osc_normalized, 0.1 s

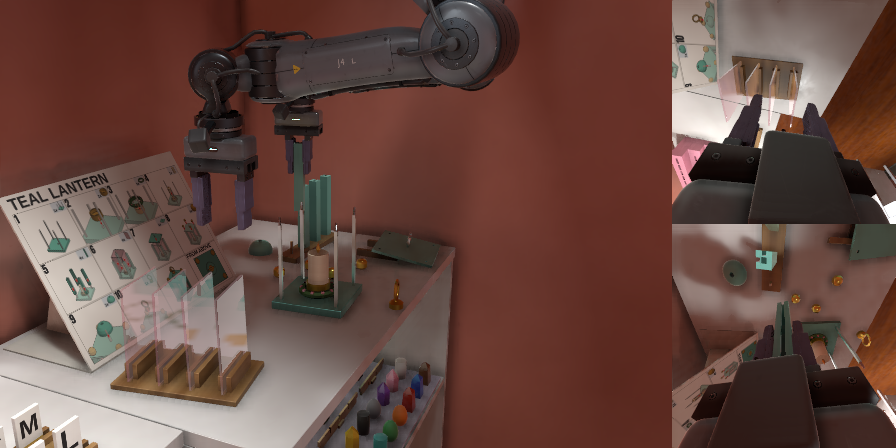R 389 -130 223, 1 0 -100, -91 -42 0, 23. L 201 289 245, 0 0 -100, -96 -28 0, 56. Base. Camera -463 950 522, 55 -78 -30, -82 -57 0

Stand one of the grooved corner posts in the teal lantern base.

[-0.119, 0.044, 0.045, 0.000, -0.006, 0.246, 0.77, 0.000, 0.000, 0.000, 0.000, 0.000, 0.000, -0.19, 0.000, 0.000, 0.000]
